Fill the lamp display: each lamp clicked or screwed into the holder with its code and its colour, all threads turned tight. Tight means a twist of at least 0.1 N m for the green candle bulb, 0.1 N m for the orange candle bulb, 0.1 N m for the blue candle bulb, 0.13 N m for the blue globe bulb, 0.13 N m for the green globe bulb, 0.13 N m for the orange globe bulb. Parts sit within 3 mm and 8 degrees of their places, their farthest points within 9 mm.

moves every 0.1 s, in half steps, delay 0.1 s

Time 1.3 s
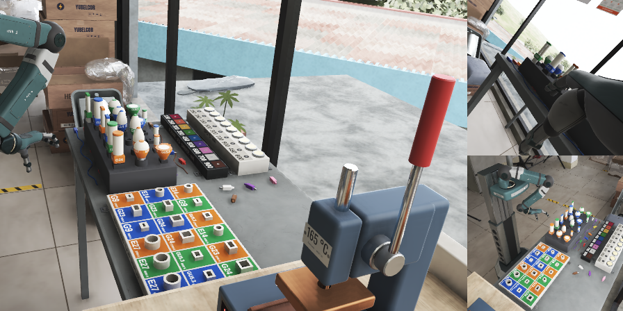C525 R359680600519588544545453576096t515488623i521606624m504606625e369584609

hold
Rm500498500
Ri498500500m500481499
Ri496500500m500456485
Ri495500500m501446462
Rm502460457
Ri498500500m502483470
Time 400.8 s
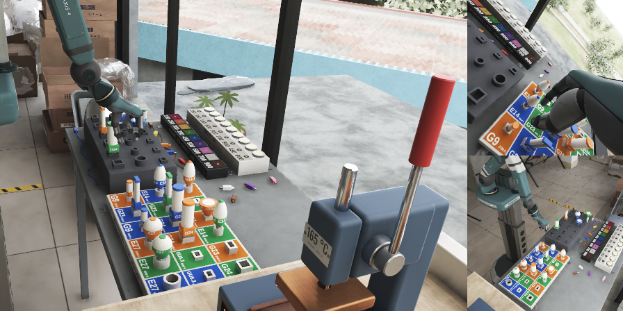C525 R437639565500600500587499549014t515527625i515568626m507544574e384504534

B440500498
B436500498
B432500498
B430500498
B430500498
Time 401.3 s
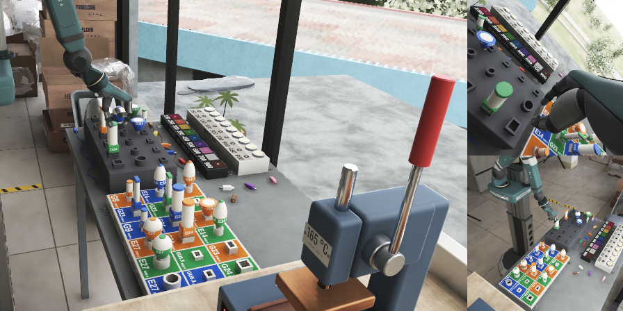C525 R422639595500600500588499548014t515527625i515568626m507544574e368504565

B433500498
B436500498
B439500499
B444500499
B451500499
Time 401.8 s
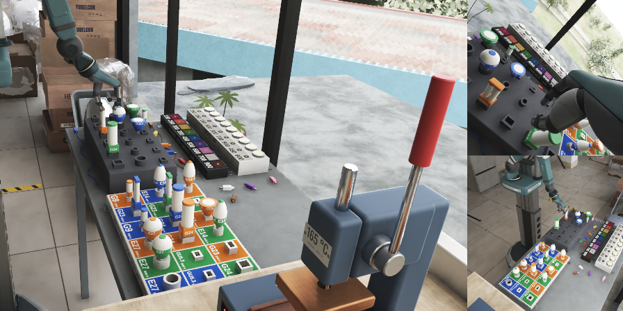C525 R407639626500600500588500548014t515527625i515568626m507544574e354504596

B458500499
B466500499
B475500499
B485500500
hold
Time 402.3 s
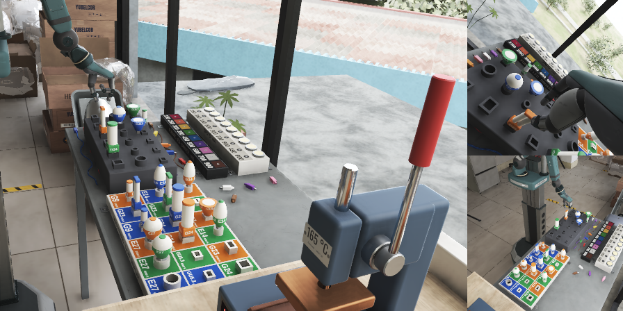C525 R399639643501600500588500547014t515527625i515568626m507544574e347504611

hold
hold
hold
hold
hold
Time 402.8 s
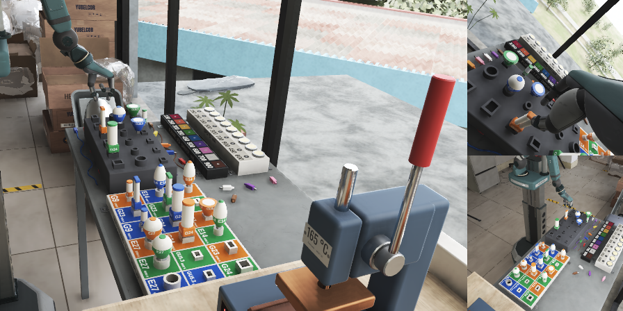C525 R399639643500600500588500547014t515527625i515568626m507544574e347504611

hold
hold
hold
R500502500
R502516492500502500500
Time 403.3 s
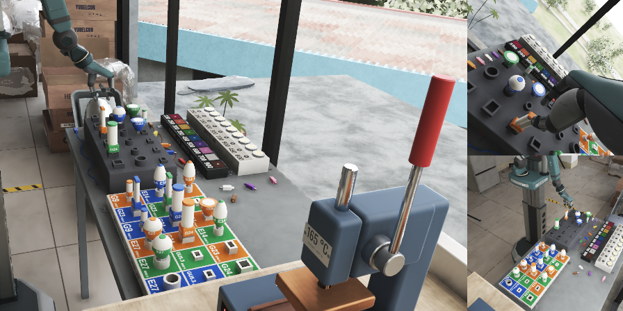C525 R399639643500600500588500547014t515527625i515568626m507544574e347504611

R506534485500504500500
R507550487
R503556494
R500546500
R498530501500500500500
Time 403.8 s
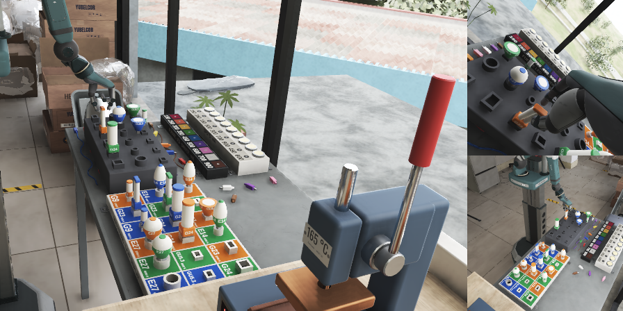C525 R400650641500600500589500546014t515527625i515568626m507544574e355514613

R499516498
hold
Rm499500501
Rm499500502
R498500501t500506500i500494500
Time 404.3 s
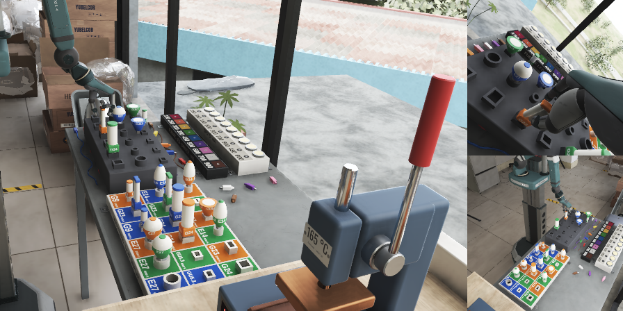C525 R400653641500600500589500546014t515527625i515568626m506544573e356515614

Rm500500501
Rt500506500i500494500
Rt500505500i501493500
Rt500505500i501494500
Rt500505500i501493500
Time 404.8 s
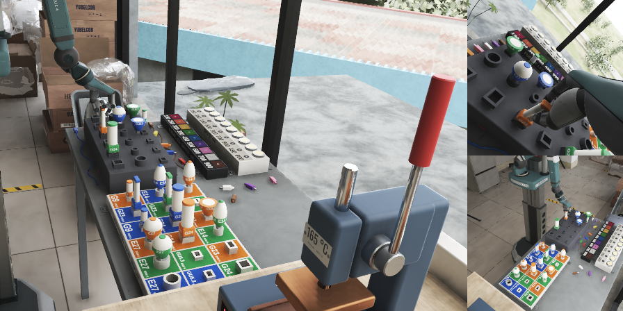C525 R400653641500600500589500546002t515534625i516559626m506544573e356515614

Rt500506500i501493500
Rt500504498i500495498
Rt501510496i502490495m500500498
Rt502517493i503486493m500500497
R500500500t502518493i503486493m500500497
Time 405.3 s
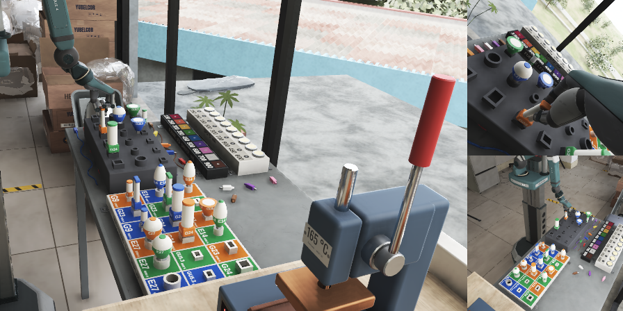C525 R400653641500600500589500546000t515536625i516554626m506544572e356515614

R500488500t501517494i502484494m500500497
R500472500m500500497
R501452502m500500497
R506436503
R522434506m500500497
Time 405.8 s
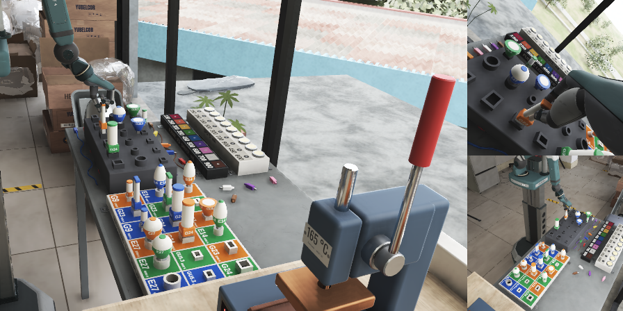C525 R400646641500600500589500546000t515538624i516555626m506544568e350508611

R537444509500502500500
R557462516501504502500
R576478522m500501497
R587492525498502501500
R594498525500504500500
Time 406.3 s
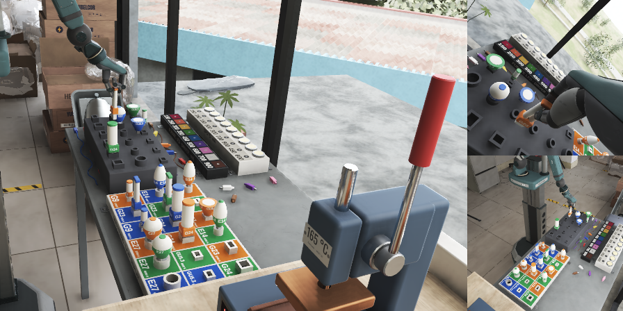C525 R415635645500600500590500544000t515538624i516555626m506545564e351507610

R596500524
R596498524502504499500
R594498525
R586500523499502498500
R564500517
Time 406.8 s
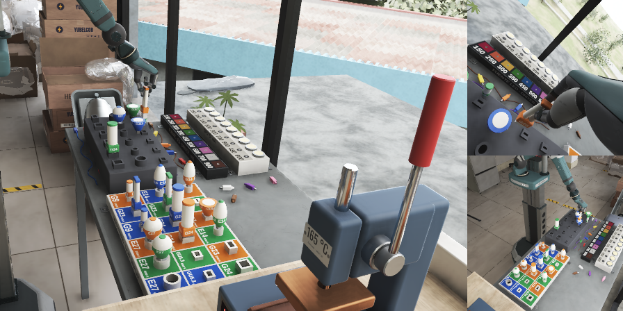C525 R440635652499600500591501541000t515538624i516555626m506545563e360520612

R543498511
R521498504502502499500
hold
hold
hold
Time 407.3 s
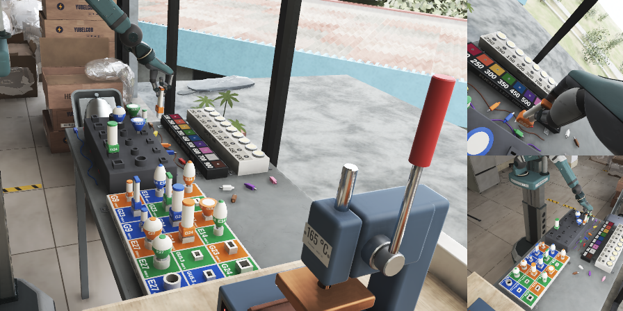C525 R448634654499600500592501540000t515538624i516555626m506545563e362524612

B502500500
B506500500
B512500500
B520500500
B527500500
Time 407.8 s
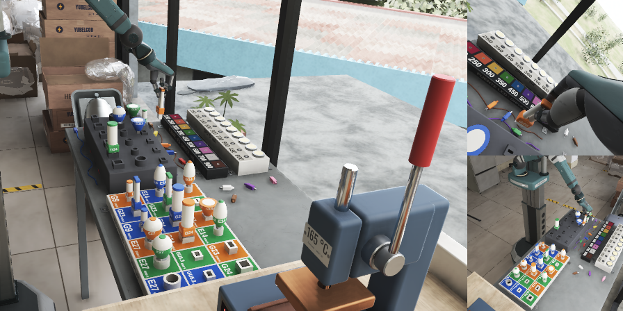C525 R450634650499600500592501540000t515538624i516555626m506545563e365524608

B533500500
B538500500
Rt503516495i503483493 B544500499
B550500499
B555500499
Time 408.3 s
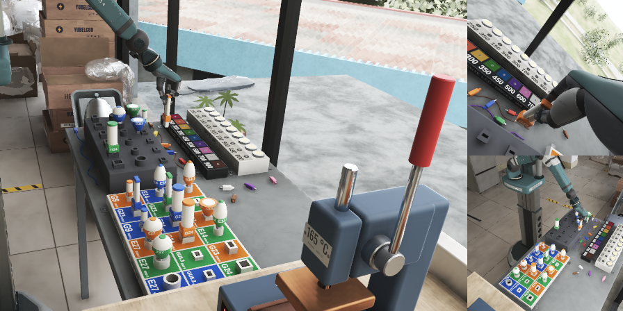C525 R460634630499600500592501540000t515538624i516555626m506545563e374524588

B558500499
B562500499
B566500499
B569500499
B570500499
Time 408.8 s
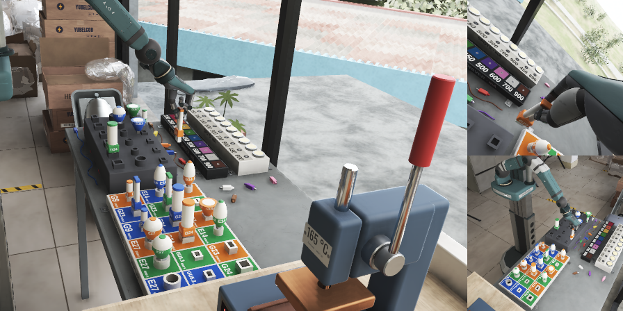C525 R474634598499600500592501539000t515538624i516555626m506545563e388524557

B572500499
B573500499
B574500499
B573500499
B572500499
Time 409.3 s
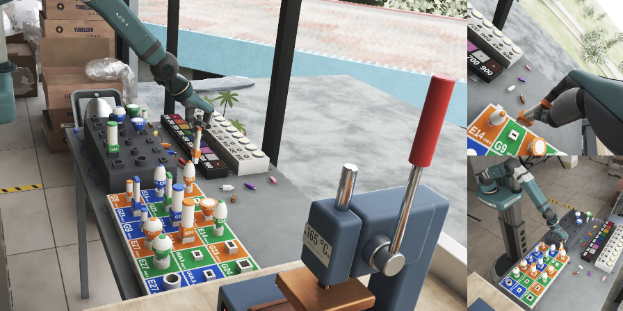C525 R491634562499600500592501539000t515538624i516555626m506545563e405524521

B570500499
B568500499
B564500499
B561500499
B557500499
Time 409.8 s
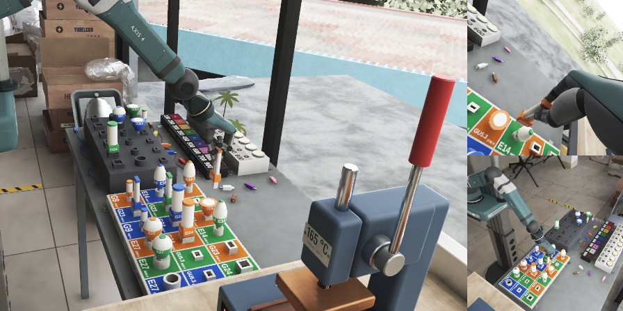C525 R506635528499600500592501539000t515538624i516555626m506545563e420524488

B552500499
B547500499
B542500500
B536500500
B530500500
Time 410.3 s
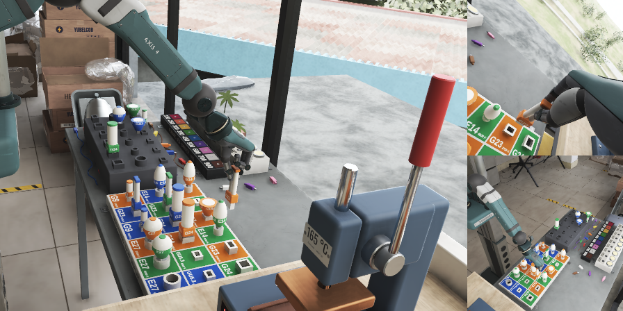C525 R517635506499600500592501539000t515538624i516555626m506545563e430524465

B524500500
B517500500
B510500500
hold
hold
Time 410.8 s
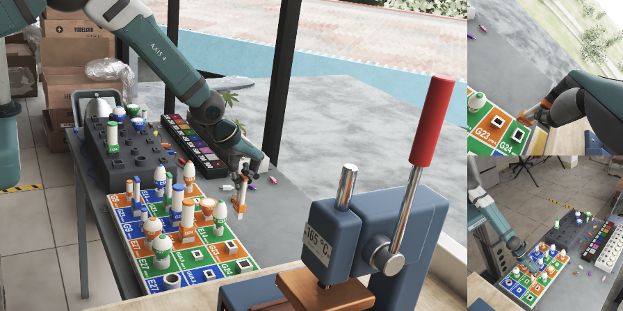C525 R520635498499600500592501539000t515538624i516555626m506545563e434524458

hold
hold
hold
R495520512502498499500
R491542525501496497500
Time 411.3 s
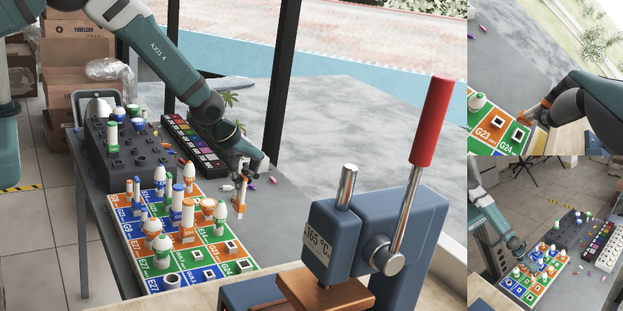C525 R520636499500600500592500539000t515538624i516555626m506545563e434525458

R490566531503496496500
R490584526503496496500
R494582517503496496500
R495566507
R497546504
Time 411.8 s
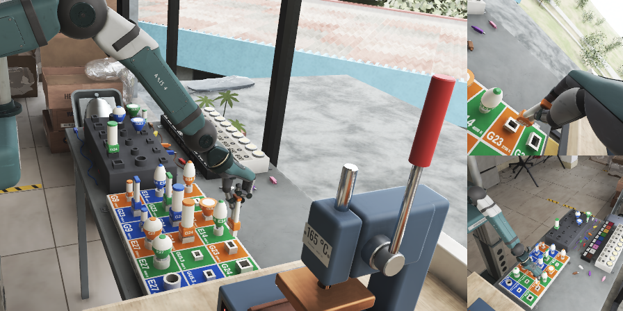C525 R518655505502600502591497542000t515538624i516555626m506545563e438539463

R498530501
R500514500
hold
hold
R499498498
hold
